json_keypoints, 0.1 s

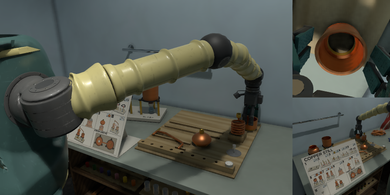R 975 -467 819, -1 0 -100, 100 6 -1, 90. Camera -267 -781 1397, 74 58 -34, 60 -80 -6
{"arm": {"points": [976.5, -466.5, 938.6, 920.3, -470.4, 819.1, 1030.6, -463.8, 818.1]}}

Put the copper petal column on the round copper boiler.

{"arm": {"points": [976.4, -466.7, 938.9, 940.0, -469.1, 819.2, 1011.3, -465.3, 818.7]}}
